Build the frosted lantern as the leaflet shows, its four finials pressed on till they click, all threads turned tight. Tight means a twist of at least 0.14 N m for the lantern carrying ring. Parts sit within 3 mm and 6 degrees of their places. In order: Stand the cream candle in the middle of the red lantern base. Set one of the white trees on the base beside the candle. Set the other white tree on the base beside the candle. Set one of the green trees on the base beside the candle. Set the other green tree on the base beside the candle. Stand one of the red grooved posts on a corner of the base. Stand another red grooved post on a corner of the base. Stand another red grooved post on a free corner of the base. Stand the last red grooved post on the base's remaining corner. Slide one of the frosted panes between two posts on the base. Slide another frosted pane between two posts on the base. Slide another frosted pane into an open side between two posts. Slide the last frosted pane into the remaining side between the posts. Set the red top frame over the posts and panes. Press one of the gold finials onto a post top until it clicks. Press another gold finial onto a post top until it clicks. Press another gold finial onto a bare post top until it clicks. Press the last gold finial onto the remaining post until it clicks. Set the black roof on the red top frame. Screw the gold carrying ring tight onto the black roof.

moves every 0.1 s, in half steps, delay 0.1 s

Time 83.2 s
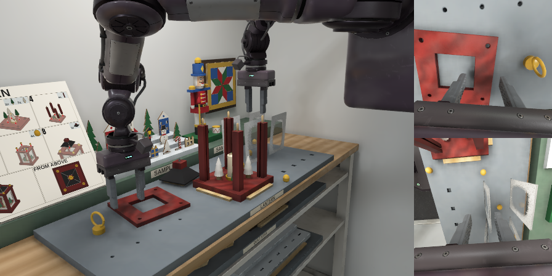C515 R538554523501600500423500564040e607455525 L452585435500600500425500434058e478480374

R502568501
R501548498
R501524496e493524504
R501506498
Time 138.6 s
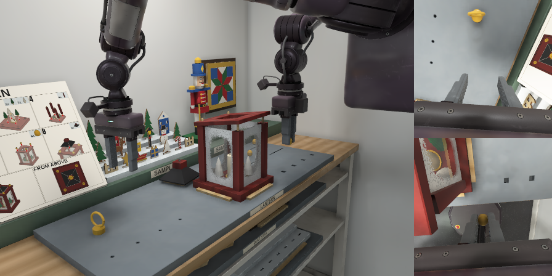C515 R554557477500600500564500577017e602460525 L450566442500600500413500549052e480467380

R466396477e491418463
R450408465e471430453
R430426455e449440442
R417444448e433458439
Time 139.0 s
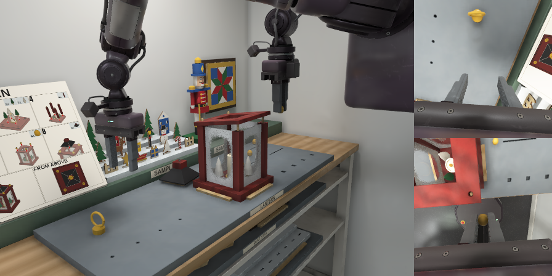C515 R543537470500600500564500577017e597443515 L450566442500600500413500549052e480467380

R411460444e424478437
R411472444e424492437
R424488450e432502441
R440506460e443510451
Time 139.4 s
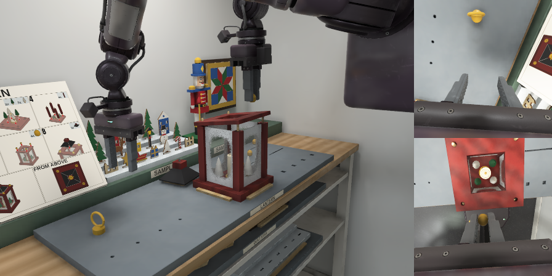C515 R523530458501600500564500577017e581440501 L450566442500600500413500549052e480467380

R463526476
R487534491
R500522500
R502508501
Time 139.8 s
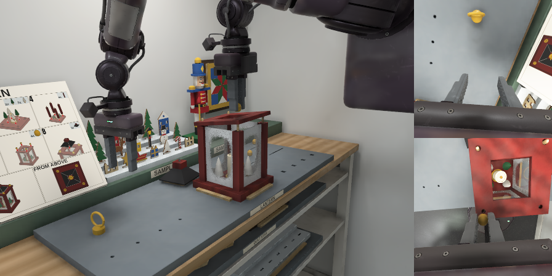C515 R518536455501600499564500577017e575443498 L450566442500600500413500549052e480467380

hold
R504498499
hold
hold
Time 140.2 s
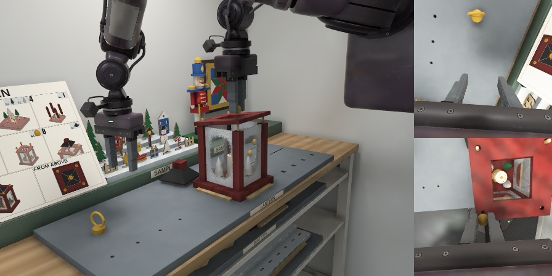C515 R518536454500600500564500577017e575443497 L450566442500600500413500549052e480467380

hold
R505498503
hold
hold
hold
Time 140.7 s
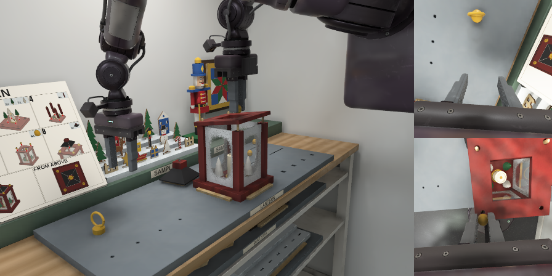C515 R518536455500600499564500577017e576443498 L450566442500600500413500549052e480467380

R504510499
R504520499
R504524499
R502522499
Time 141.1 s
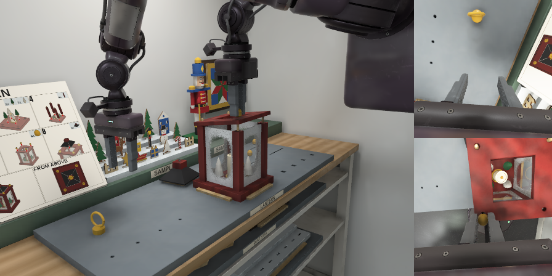C515 R518540455500600500564500577017e574445498 L450566442500600500413500549052e480467380

R504518499
R504514499
R504512499
R502512499
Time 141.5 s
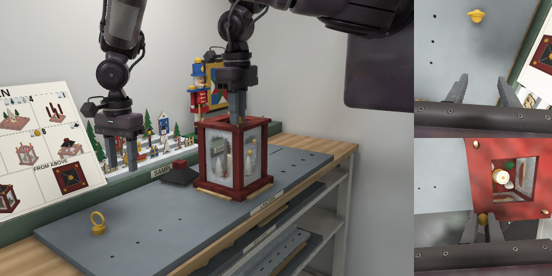C515 R518543454500600500564500577017e573447498 L450566442500600500413500549052e480467380

hold
hold
R504500501
hold
R504500501500500500521
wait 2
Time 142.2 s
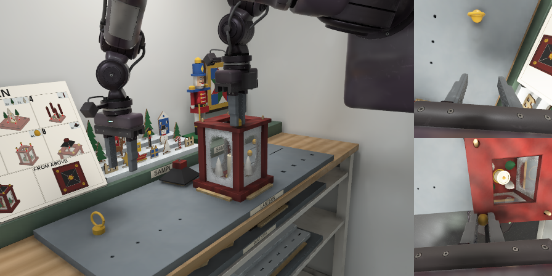C515 R518544454500600499564500577017e573447498 L450566442500600500413500549052e480467380

hold
hold
R502498499
R502496499
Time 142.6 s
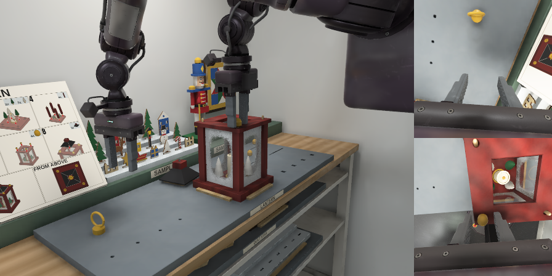C515 R518544454501600499564500577038e573447498 L450566442500600500413500549052e480467380

R502486499
R504476499
R504474501
R504478501
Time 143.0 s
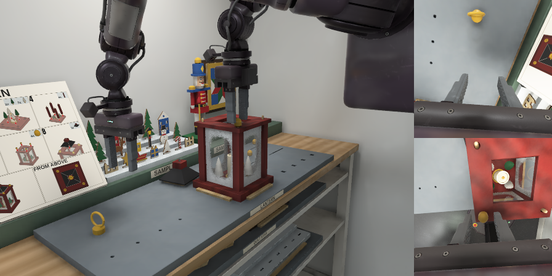C515 R518540454500600500564500577038e574446498 L450566442500600500413500549052e480467380

R504486499
hold
hold
R502500501500500500462
hold
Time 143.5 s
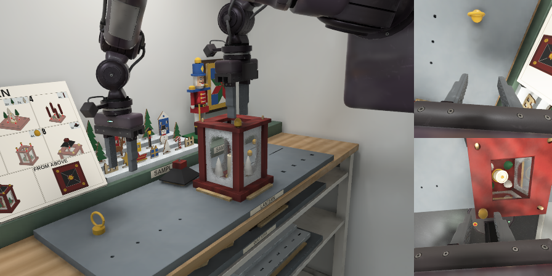C515 R518539454500600500564500577038e574445498 L450566442500600500413500549052e480467380

hold
hold
hold
hold
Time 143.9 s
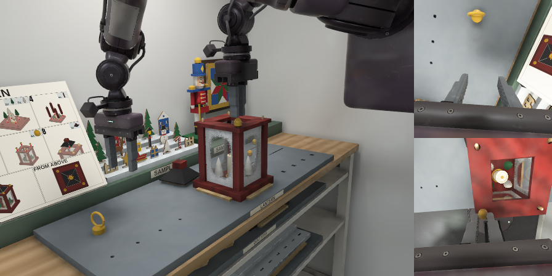C515 R518539454501600500564500577000e574445498 L450566442500600500413500549052e480467380

hold
R504504499
R504510499
R502516501
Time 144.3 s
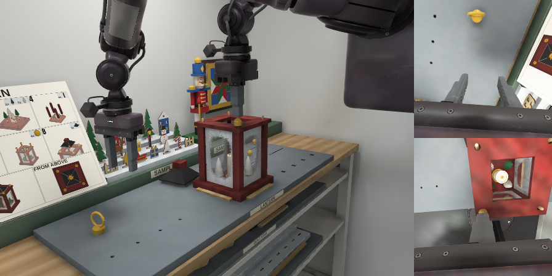C515 R518540454501600499564500577000e574446498 L450566442500600500413500549052e480467380

R502518501
R504526501
R504530501
R505530503
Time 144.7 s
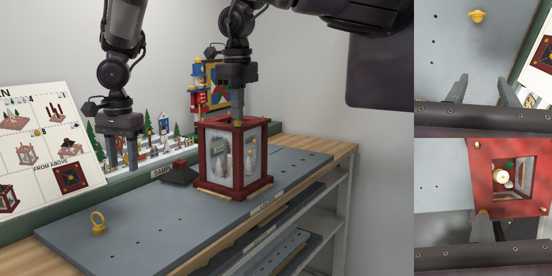C515 R518540454500600500564501576000e574446498 L450566442500600500413500549052e480467380

R505528503
R505514503
R505502503e501494496
R504498501e501494496
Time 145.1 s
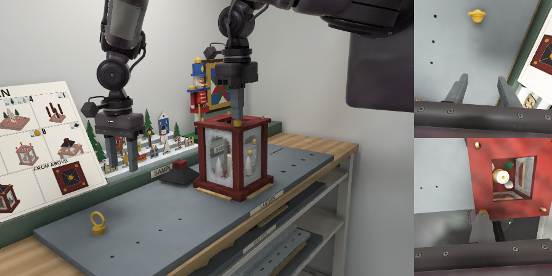C515 R518540454501600500564500577000e574445498 L450566442500600500413500549052e480467380

hold
hold
hold
hold
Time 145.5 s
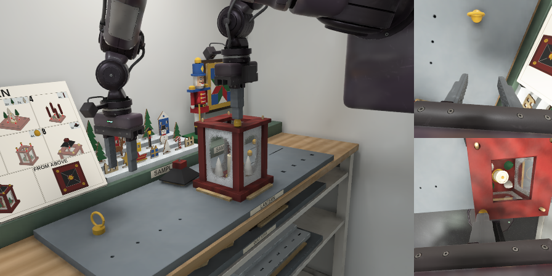C515 R518540454501600500564500577000e574445498 L450566442500600500413500549052e480467380

R502476501500500500538
R502456506500504500500
R505456524501520502500
R509466543500536500500
